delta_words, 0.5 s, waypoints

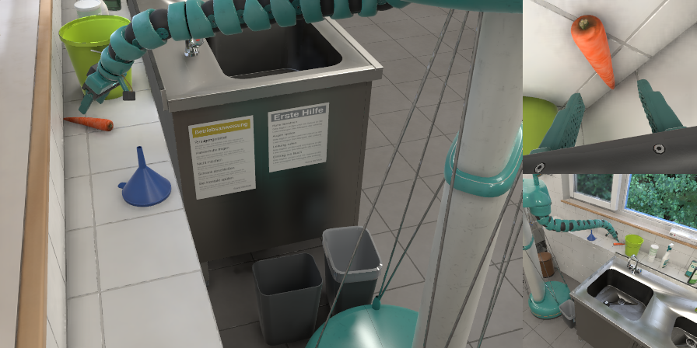R -472 762 1370, -55 81 20, -42 -7 -90, 60. Camera 1698, -1 59 81, 100 2 0

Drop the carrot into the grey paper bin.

R left 1 down 58 away 1 tipaway 0
